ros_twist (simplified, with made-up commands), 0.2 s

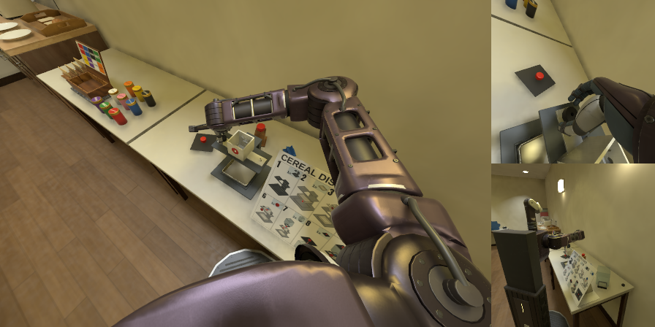R 570 -40 183, 0 0 -100, 99 -17 0, 41, tips 14 11 105, 20 64 105, 6 64 105, -8 34 56, -18 32 50. Base. Camera 121 -19 644, 54 -14 -83, -25 -97 0

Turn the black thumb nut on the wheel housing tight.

twist: {linear: {x: -0.014, y: -0.015, z: -0.001}, angular: {x: 0.00, y: 0.00, z: 0.00}}
gripper: {position: 0.038}
thumb: {thumb_x: 0.000, thumb_y: 0.000, thumb_z: 0.000}
index: {index_x: 0.000, index_y: 0.000, index_z: 0.000}
middle: {middle_x: 0.000, middle_y: 0.000, middle_z: 0.000}
ring: {ring_x: 0.000, ring_y: 0.000, ring_z: 0.000}
little: {little_x: 0.000, little_y: 0.000, little_z: 0.000}
cmd_vel: {linear: {x: 0.000, y: 0.000}, angular: {z: 0.00}}
